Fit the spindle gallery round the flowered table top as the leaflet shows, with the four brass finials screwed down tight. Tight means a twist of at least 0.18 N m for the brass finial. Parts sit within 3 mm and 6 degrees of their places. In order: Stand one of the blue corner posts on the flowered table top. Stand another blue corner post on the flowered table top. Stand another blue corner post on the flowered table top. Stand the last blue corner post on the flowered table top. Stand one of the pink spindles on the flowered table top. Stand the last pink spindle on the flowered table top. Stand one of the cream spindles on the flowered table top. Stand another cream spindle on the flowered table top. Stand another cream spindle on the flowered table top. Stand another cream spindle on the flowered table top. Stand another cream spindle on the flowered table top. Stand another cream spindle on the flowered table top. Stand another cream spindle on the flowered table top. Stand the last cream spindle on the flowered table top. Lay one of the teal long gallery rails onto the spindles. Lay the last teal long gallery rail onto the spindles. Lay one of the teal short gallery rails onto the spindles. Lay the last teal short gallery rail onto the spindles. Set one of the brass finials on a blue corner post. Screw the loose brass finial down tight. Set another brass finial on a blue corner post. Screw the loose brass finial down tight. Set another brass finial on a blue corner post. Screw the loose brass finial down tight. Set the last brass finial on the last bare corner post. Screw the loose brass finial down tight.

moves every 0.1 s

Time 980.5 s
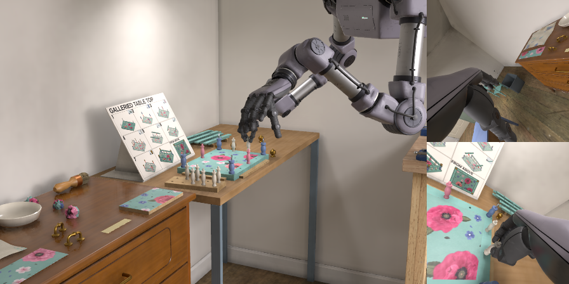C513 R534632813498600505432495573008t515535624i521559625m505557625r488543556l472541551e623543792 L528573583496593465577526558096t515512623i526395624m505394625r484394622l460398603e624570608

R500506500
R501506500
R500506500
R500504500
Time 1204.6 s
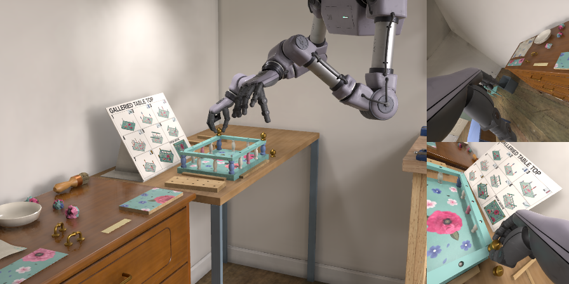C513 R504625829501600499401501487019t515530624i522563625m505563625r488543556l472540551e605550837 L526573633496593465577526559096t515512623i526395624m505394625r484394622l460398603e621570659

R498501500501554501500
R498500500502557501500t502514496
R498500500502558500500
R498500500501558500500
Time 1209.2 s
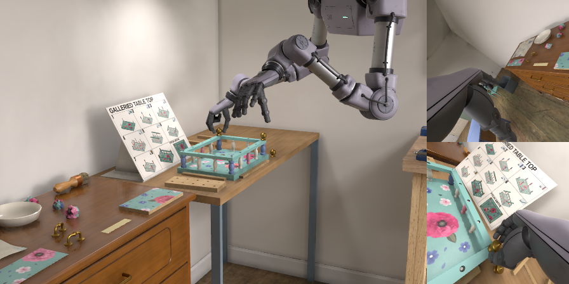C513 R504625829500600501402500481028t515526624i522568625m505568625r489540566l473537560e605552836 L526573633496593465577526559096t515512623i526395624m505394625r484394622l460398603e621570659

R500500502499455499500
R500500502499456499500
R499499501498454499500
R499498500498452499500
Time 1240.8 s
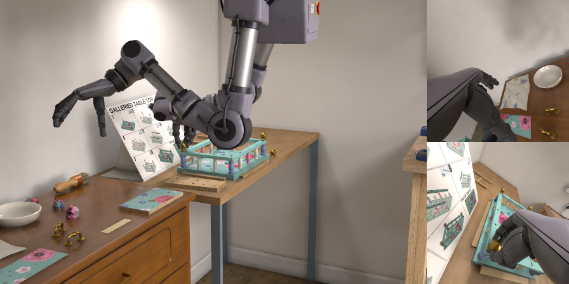C513 R469624762499600502570499572019t514529624i522563625m505562625r488543555l472540551e525566702 L413573599479593471596526513096t515512623i526395624m505394625r484394622l460398603e509570574

R499500499499553499500
R500500500499552499500
R500500499499541499500i499492497m500494499
R500500499500528499500
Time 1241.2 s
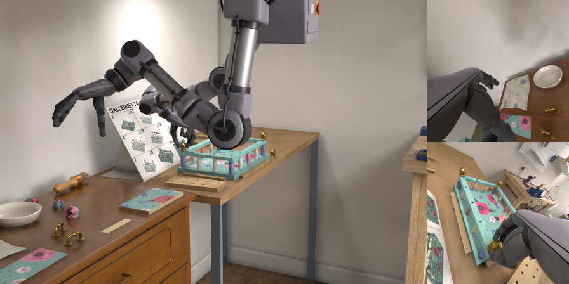C513 R469624762500600503598499521019t514529624i522563625m505562625r488543555l472540551e509556711 L413573599479593471596526513096t515512623i526395624m505394625r484394622l460398603e509570574

R500500499499514499500
R499500499499505500500
hold
hold
Rt501509498i500494498m500496498
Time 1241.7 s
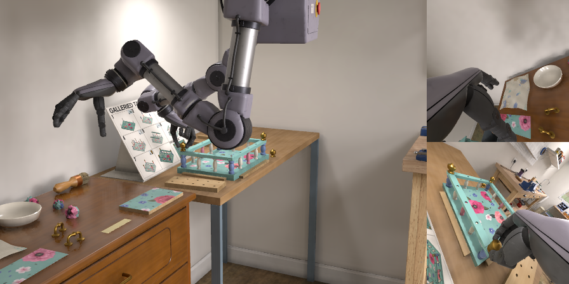C513 R469624762501600502600499508019t515529624i522563625m505562626r488543555l472540551e506554713 L413573599479593471596526513096t515512623i526395624m505394625r484394622l460398603e509570574

R500501500500499500500t500503499i500498499m500499499
Rt500499500i500501500m500501500
R500500499500498500500
R500500500500497500500t500499500i500501500m500501500
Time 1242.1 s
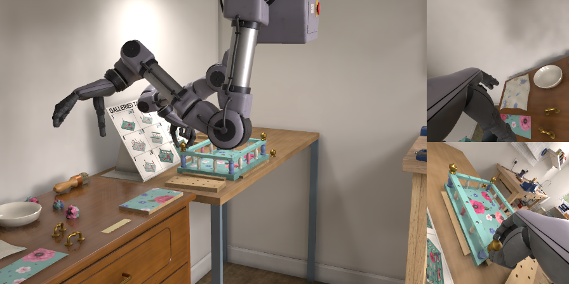C513 R469624762501600502599499510022t515528624i522565625m505563626r488543555l472540551e506554713 L413573599479593471596526513096t515512623i526395624m505394625r484394622l460398603e509570574

R500500500500494500500t500499500m500501500
R500500500500486500500t500497500i500502500m500503500
R500500500500475500500i500502500m500503500
R500501500500462500500t500499500m500502500
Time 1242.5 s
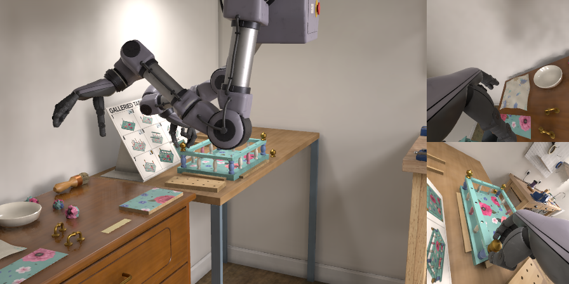C513 R469624762501600502594499535027t515525624i522567625m505566626r488543555l472540551e510557710 L413573599479593471596526513096t515512623i526395624m505394625r484394622l460398603e509570574

R500501499500452500500m500503500r500498504l500499504
R501501499500447500500r500497506l501498505
R500500500500446500500r500497507l501498506
R500500501500447501500i500501501r500499506l500499505
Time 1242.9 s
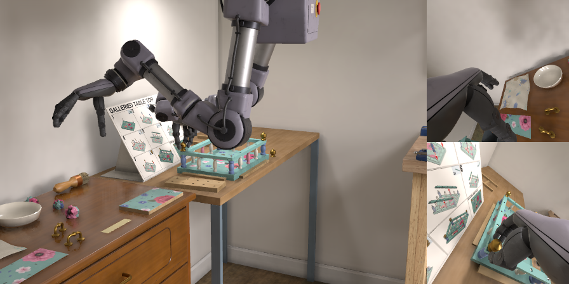C513 R469624762500600501546500589028t515525624i522567625m505568626r489540562l473538556e527567702 L413573599479593471596526513096t515512623i526395624m505394625r484394622l460398603e509570574

R500500501500446501500r500500504
R501500500500446501500l500500502
R500500500500446501500r500500501
R500499500500446501500r500500501
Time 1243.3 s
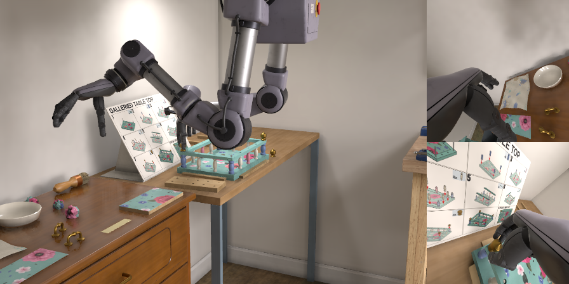C513 R469624762500600500473500596028t515525624i522568626m505569626r489540565l473537559e547570701 L413573599479593472596526513096t515512623i526395624m505394625r484394622l460398603e508570574

R500499500500446501500
R500499500500445501500
R500500501499447501500
R500500501499446501500
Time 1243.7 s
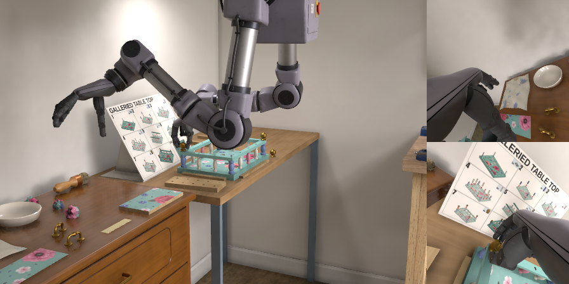C513 R469625762500600500419500559028t515525624i522568626m505569626r489540566l473537559e561568712 L413573599479593472596526513096t515512623i526395624m505394625r484394622l460398603e508570574

R500499501499446501500
R500499500499446501500
R500499501499446500500
R500499501499446500500
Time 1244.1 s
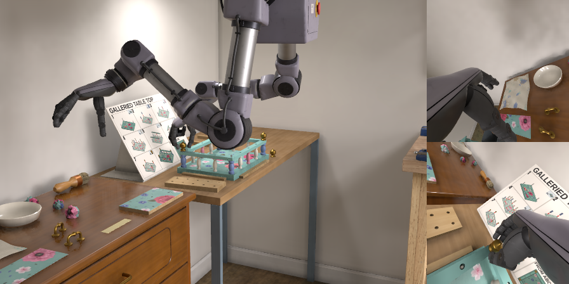C513 R469625762501600501402501478028t515525624i522568626m505569626r489540566l473537559e563561729 L413573599479593471596526513096t515512623i526395624m505394625r484394622l460398603e509570574

R500498501498446500500
R499498500498446500500
R499498500498447500500
R499498500499457500500
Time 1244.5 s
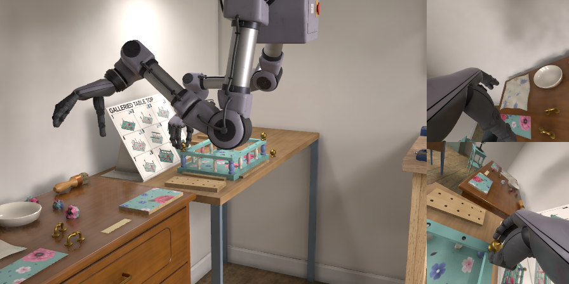C513 R469625762500600501436501423028t515525624i522568626m505569626r489540566l473537559e546557738 L413573599479593471596526513096t515512623i526395624m505394625r484394622l460398603e509570574

R500498500499469499500
R501499500499484499500
hold
hold
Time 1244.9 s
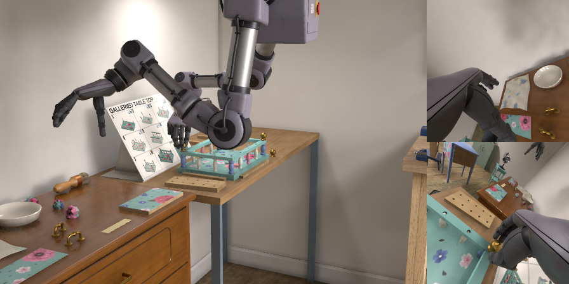C513 R469624762500600500461500408028t515525624i522568626m505569626r489540566l473537559e536555738 L413573599479593471596526513096t515512623i526395624m505394625r484394622l460398603e509570574

hold
Ri500497500m500497500
R499500500t500503501i499494500m500494500
R499500500500501500500i499493500m500494500
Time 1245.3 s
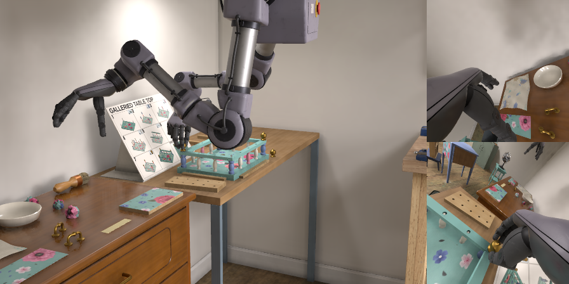C513 R469624762500600500460500408023t515526624i522564626m505564626r489540566l473537559e536555738 L413573599479593471596526513096t515512623i526395624m505394625r484394622l460398603e509570574

Rt500504500i499493499m500494499
R500500500500501500500t500500499i500498499m500494499
R500500500500501500500t500503499i500497499m500498499
Rt501509498i500495499m500497499r500500499
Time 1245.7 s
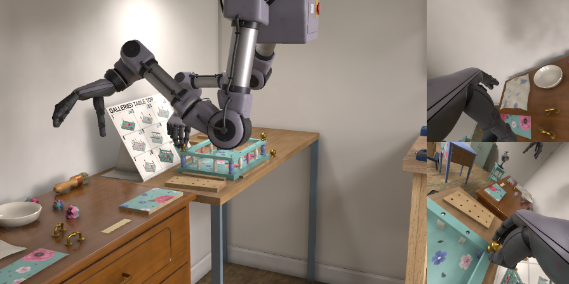C513 R469624762500600500459500409021t515526624i522562625m505561626r489540566l473537559e536555738 L413573599479593471596526513096t515512623i526395624m505394625r484394622l460398603e509570574

R500500501500502500500t501515497i499493498m500496498r500500497l500500497
R500500500500507500500t501513497
R500500500500515500500m500495498r500500497
R500500500501531500500r500500497l500500498
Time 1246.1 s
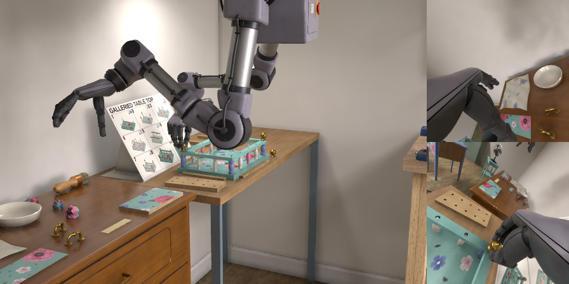C513 R469624762500600500450500413019t514528624i522562626m505561626r489540563l473537556e540556738 L413573599479593471596526513096t515512623i526395624m505394625r484394622l460398603e509570574

R500500500501546500500l500500498
R500500500500554500500i499492498r500500497l500500498
R500500500500556501500t502513497m500494497l500501498
R500500500500556501500t502515496i499491497m500493497r500501497l500501498
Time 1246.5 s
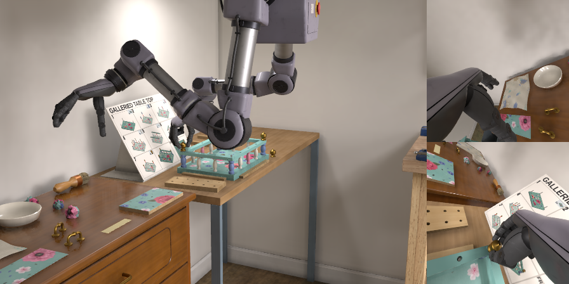C513 R469624762501600500403501475019t514528624i522562626m505562625r489540559l473538554e559559733 L413573599479593472596526513096t515512623i526395624m505394625r484394622l460398603e508570574

R500500499500555501500l500501498
R500500499501557501500t503515496r500501498l500501498
R500500500501556500500r500501499
R500500499501556500500
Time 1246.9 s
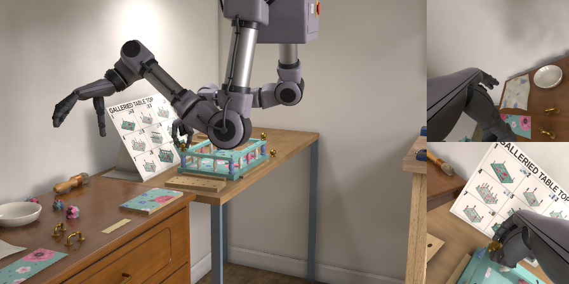C513 R469624762500600498414501551019t515529624i522562626m505562625r488542557l472539551e563566717 L413573599479593471596526513096t515512623i526395624m505394625r484394622l460398603e509570574

R499500500501556499500
R499500500501557499500m500492497r500501499l500501499
R499500500501557499500
R499500500501557499500
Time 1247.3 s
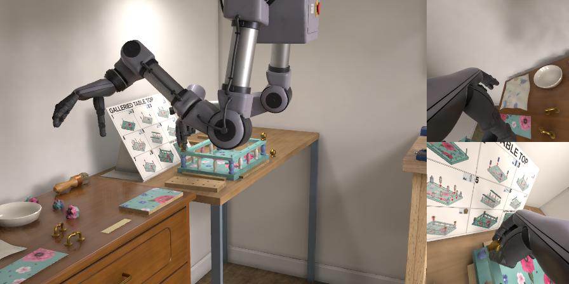C513 R469624762499600498467501594019t515529624i522562626m505561625r488542556l472540551e550570703 L413573599479593471596526513096t515512623i526395624m505394625r484394622l460398603e509570574

R499500500501556499500
R499500499501557499500
R499500499500557499500
R499500500500557499500
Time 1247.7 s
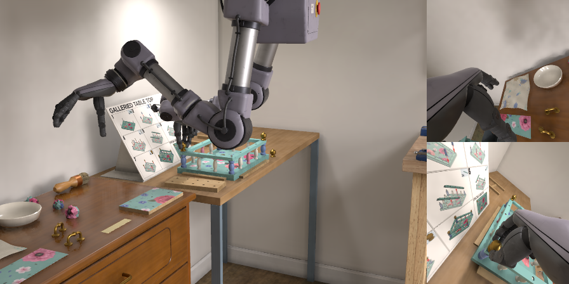C513 R469624762498600500553501585018t515529624i522562625m505561625r488543556l472540550e531568701 L413573599479593471596526513096t515512623i526395624m505394625r484394622l460398603e509570574

R499500500499556498500
R499500500499555498500
R499499500499555499500
R499499499500542499500
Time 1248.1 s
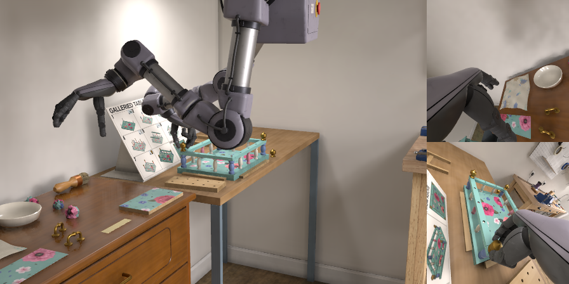C513 R469625762499600501594501533018t514529624i522562625m505562625r488543556l472540550e512559710 L413573599479593471596526513096t515512623i526395624m505394625r484394622l460398603e509570574

R499499499499528499500
R498499500499514499500
hold
hold
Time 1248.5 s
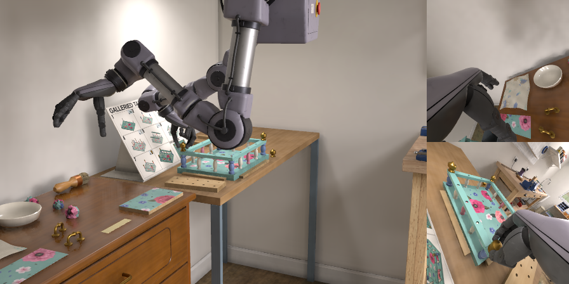C513 R469624762500600501600500508018t515529624i522562625m505562626r488543556l472540550e506554714 L413573599479593471596526513096t515512623i526395624m505394625r484394622l460398603e509570574

R499499500
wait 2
Rt502511497i499493498m500494497
R498499500t501504499i500498499m500498499
R498499500499499500500t500499500i500501500m500501500
R498499500499498500500
R499499500500497500500t500499500
R499500500500494500500t500499500i500500499m500500499
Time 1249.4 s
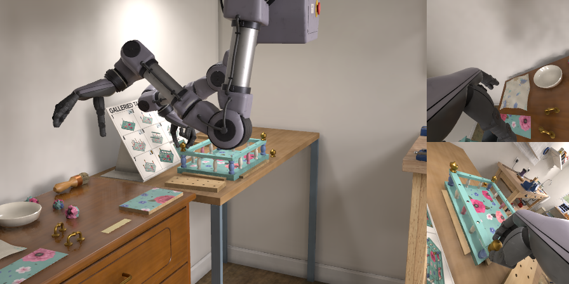C513 R469624762500600500599500511022t515528624i522564626m505564626r488543556l472540550e507554714 L413573599479593471596526513096t515512623i526395624m505394625r484394622l460398603e509570574

R499500500500485500500t500497500i500502500m500502500
R499500500500475500500t500496500i500504500m500504500
R499500499500462500500t500497500m500504500
R500501499500452500500t500499500i500501500
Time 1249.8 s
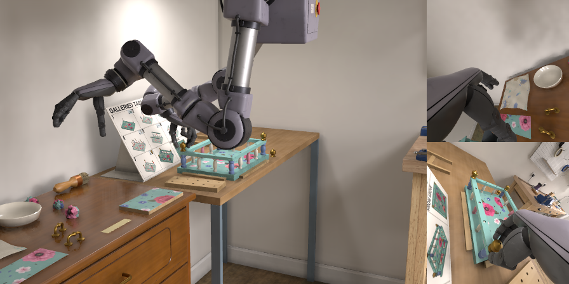C513 R469624762499600500594501535028t514524624i522567626m505567626r488543556l472540550e513559709 L413573599479593471596526513096t515512623i526395624m505394625r484394622l460398603e509570574

R501501499500447500500t500501500i500501500r500499502l500499501
R501501499500445500500r500499505l500499504
R500500499501446500500r500499505l501498507
R500500499501446501500r500499506l500498506
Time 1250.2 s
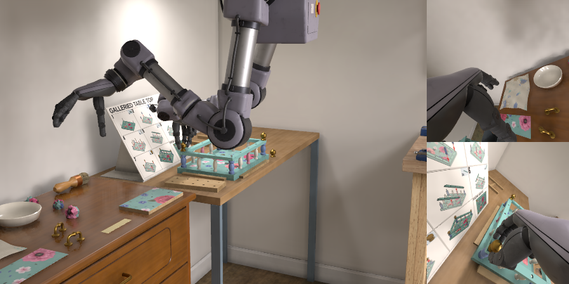C513 R468624762500600499537501593029t515525624i522569626m505569626r488541560l473539554e531568701 L413573599479593471596526513096t515512623i526395624m505394625r484394622l460398603e509570574

R501500500500446501500m500499500r500499505l500499504
R501500500500446501500r500499504l500500502
R500500500500446501500l500500502
R500500499500446501500r500500501
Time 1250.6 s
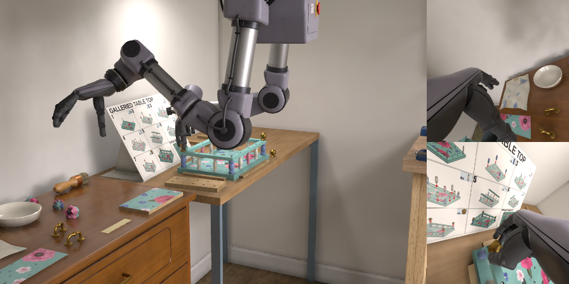C513 R468624762501600499473501596029t515525624i522569626m505568626r489540565l473538558e550570702 L413573599479594472596526513096t515512623i526395624m505394625r484394622l460398603e508570574

R501500500500446501500r500500501
R501500500499446501500
R501500501499447501500
R500500501499446501500
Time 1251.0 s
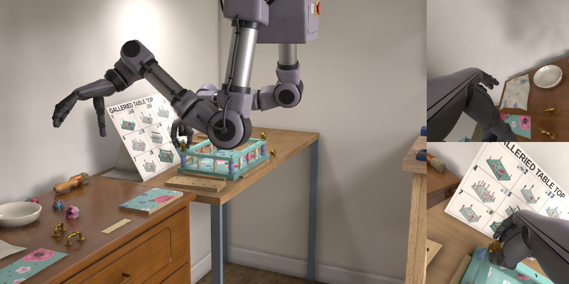C513 R469624761501600500414501551029t515525624i522569626m505568626r489540566l473538560e563567716 L413573599479593472596526513096t515512623i526395624m505394625r484394622l460398603e509570574

R501500500499447500500
R500499500499447500500
R500499500498446500500
R500499501498445500500
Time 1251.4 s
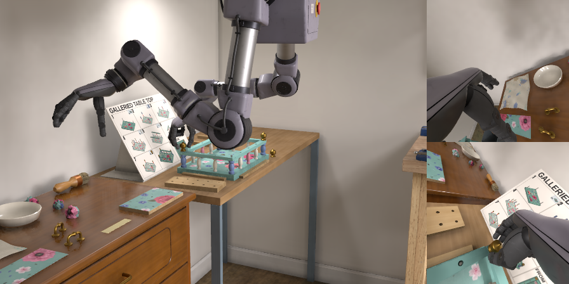C513 R469625762501600502405502469029t515525624i522569626m505568626r489540566l473538560e560560732 L413573599479593471596526513096t515512623i526395624m505394625r484394622l460398603e509570574

R500499501498446500500
R500498500498447500500
R499498500498457500500
R499499499498470499500
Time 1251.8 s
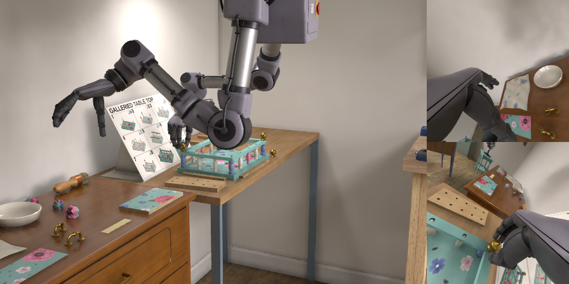C513 R469624762499600501447501415029t515525624i522569626m505568626r489540566l473538560e542556738 L413573599479593471596526513096t515512623i526395624m505394625r484394622l460398603e509570574

R501500499499483499500
hold
hold
hold
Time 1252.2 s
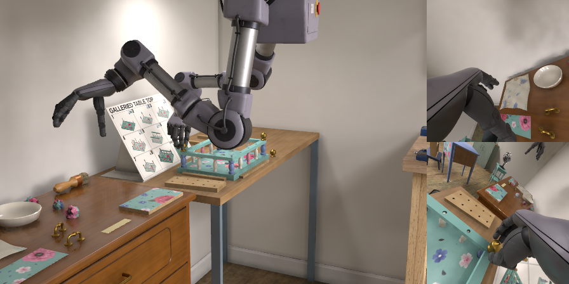C513 R469624762500600500461500408029t515525624i522569626m505568626r489540566l473538560e536555738 L413573599479593471596526513096t515512623i526395624m505394625r484394622l460398603e509570574

R499500500500501499500t500502500i500497500m500497500
Rt500505500i499494500m500494500
R500500500500501500500i499494500
R500499500500501500500t501500500i499493500m500494500
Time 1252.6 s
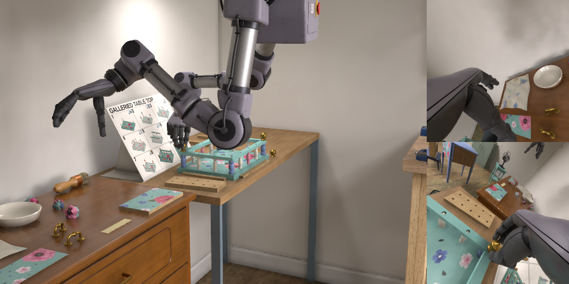C513 R469624762500600501460501408022t514527625i522564626m505563626r489540566l473538560e536555737 L413573599479593471596526513096t515512623i526395624m505394625r484394622l460398603e509570574

Ri500498500m500494500
R500500500500501500500t501504499i500497499m500498499
Rt501512498i500495498m500497498r500500498l500500498
R501500501500502500500t501517496i499493498m500496497r500500497
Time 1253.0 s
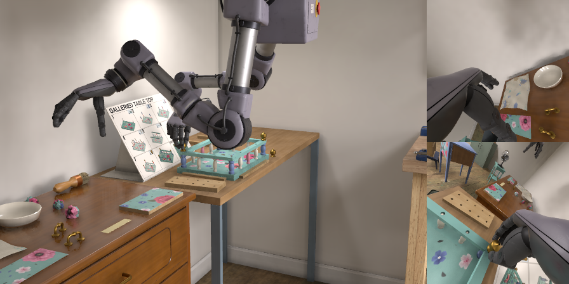C513 R469624762500600500459501409020t515527624i522563626m505561626r489540566l473538559e536555737 L413573599479593471596526513096t515512623i526395624m505394625r484394622l460398603e509570574

R500500501500507500500t501516496i499492498m500494497l500500497
R500500500500515500500t502516495i499490497m500492496r500500497
R500500500500531500500t502515496m500492497r500500497l500500498
R500500500500546500500l500500498
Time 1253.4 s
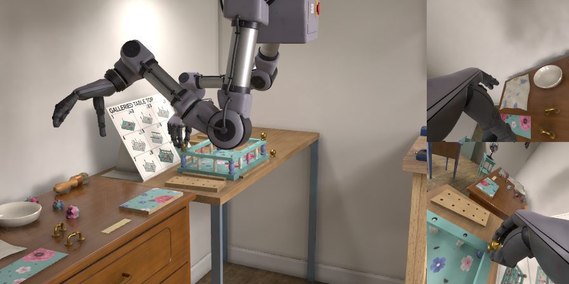C513 R469624762501600500446501416019t514529624i522562626m505561625r489540562l473538556e544556738 L413573599479593471596526513096t515512623i526395624m505394625r484394622l460398603e509570574

R500500500500554500500r500500497l500500498
R500500500500556501500
R500500499500556501500i499491497r500501497l500501498
R500500499501557501500
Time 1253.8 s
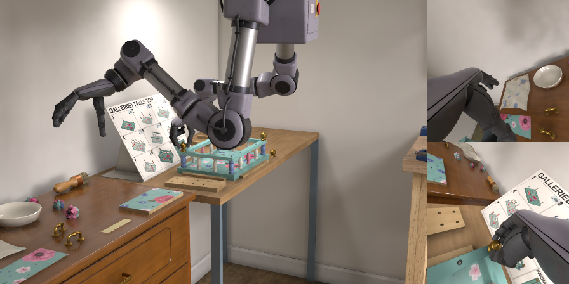C513 R469624762501600499401501485018t514529624i522562626m505561626r488541558l473538554e562560730 L413573599479594472596526513096t515512623i526395624m505394625r484394622l460398603e508570574

R499500499501556501500
R499500499501557501500r500501498l500501498
R499500499501556500500
R499500499501556499500
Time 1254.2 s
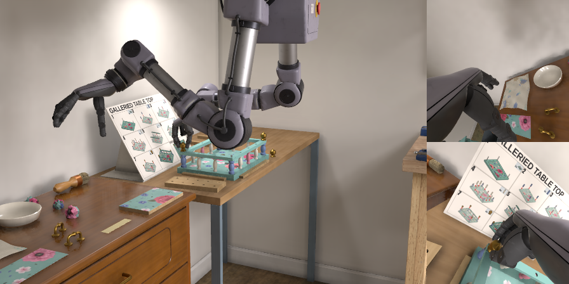C513 R469624762500600498420501560018t514529624i522562626m505561626r488542556l472539551e561568712 L413573599479593471596526513096t515512623i526395624m505394625r484394622l460398603e509570574

R499500499501556499500
R499500499501557499500
R498500500501557499500
R498500500501557499500
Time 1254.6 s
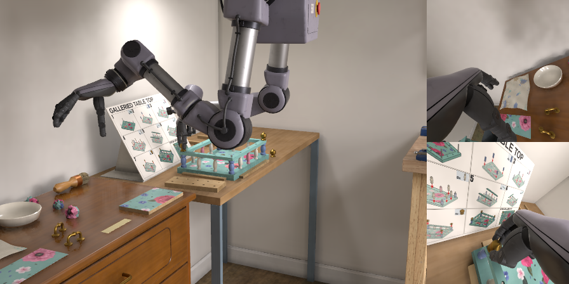C513 R469624762499600499485501599018t514529624i522562626m505561626r488542556l472539551e546570701 L413573599479593471596526513096t515512623i526395624m505394625r484394622l460398603e509570574

R498500500501557499500
R498500500500557499500
R498500499500557499500t504516496r500501500l500501500
R498500500500557499500
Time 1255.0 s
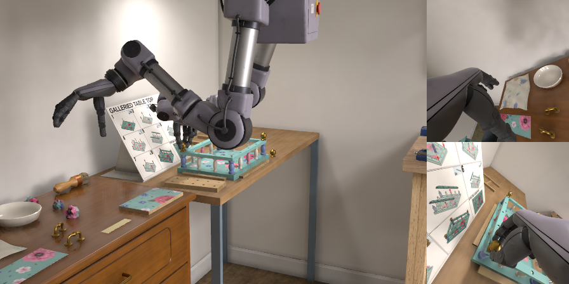C513 R469625762499600500560501580018t513529624i522562626m505561626r488542556l472539551e525566703 L413573599479593471596526513096t515512623i526395624m505394625r484394622l460398603e509570574

R499500500500557499500
R499499500499553499500
R499499500499542499500
R498499500499529499500
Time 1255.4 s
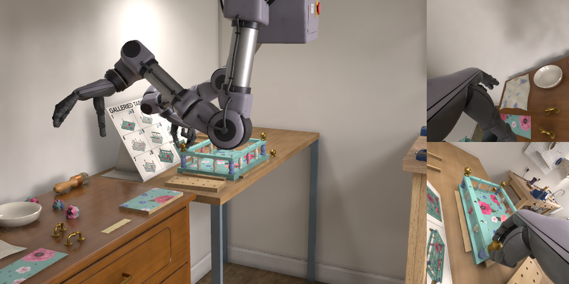C513 R469625762499600501598501521018t514529624i522562626m505562626r488543556l472540551e509556712 L413573599479593471596526513096t515512623i526395624m505394625r484394622l460398603e509570574

R499499500500514499500
R499499500500505500500
hold
R499499500499500500500
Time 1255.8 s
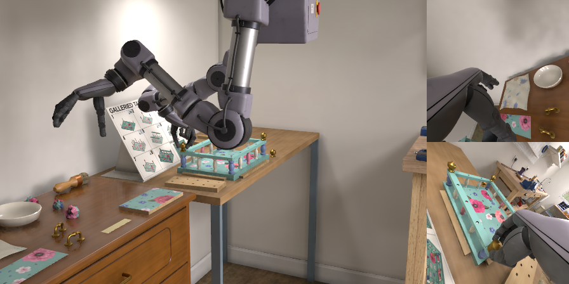C513 R469625762499600501600501508018t514529624i522563626m505562626r488543556l472540551e507554714 L413573599479593471596526513096t515512623i526395624m505394625r484394622l460398603e509570574

Rt503511497i499493498m500494497
Rt501504499i500497499m500498499
R499500500500499500500t499500500i500501500m500501500
Rt500499500
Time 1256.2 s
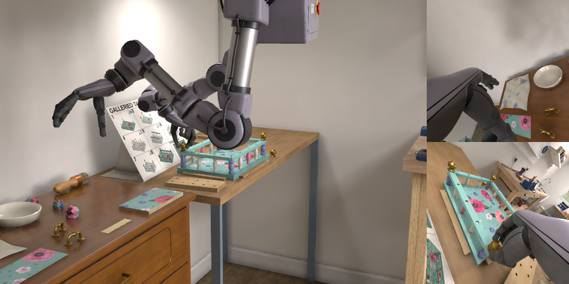C513 R469624762500600500600500509020t514528625i522564626m505563626r488543556l472540551e506554714 L413573599479593471596526513096t515512623i526395624m505394625r484394622l460398603e509570574

R499500500500498500500t500499500
R499500500500497500500t500499500i500500499m500501500
R499500500500494500500t500497500i500502500m500503500
R500500501500486500500t500496500i500505500m500506500r500499503l500499502
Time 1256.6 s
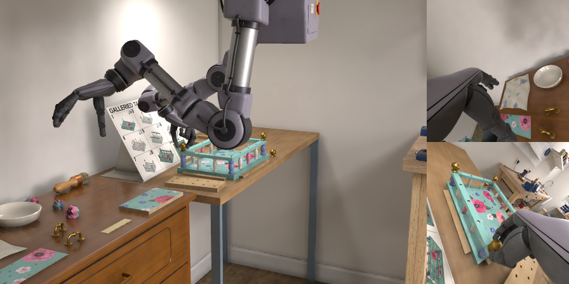C513 R469624762500600500599500513024t514527625i522566626m505565626r488543556l472540551e507555713 L413573599479593471596526513096t515512623i526395624m505394625r484394622l460398603e509570574

R500500500500475500500t500498500i500504500m500506499r500499505l501498505
R500501499500462500500i500502500m500503499r500499505l501498506
R500501499500452500500t501501500i500499500m500500499r500499505l500499505
R500501499500448500500m500498500r500499505l500500503
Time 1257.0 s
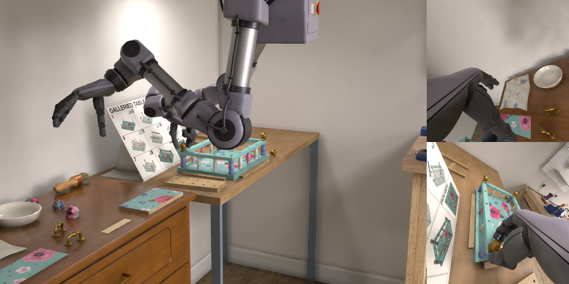C513 R468625762500600499581501558030t514525625i522569626m505570625r488541561l473538557e517562706 L413573599479593471596526513096t515512623i526395624m505394625r484394622l460398603e509570574

R500500499501447500500r500499504l500500502
R500500499501447500500r500499503
R501500500501446500500
R501500500500446501500
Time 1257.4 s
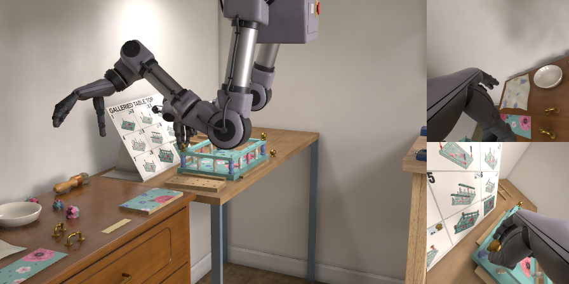C513 R468624762501600500519500598028t515525625i522568626m505568625r489540566l473538559e536569700 L413573599479593471596526513096t515512623i526395624m505394625r484394622l460398603e509570574

R501500500500446501500
R500500500500446501500
R500500500500447501500
R500500500499446501500
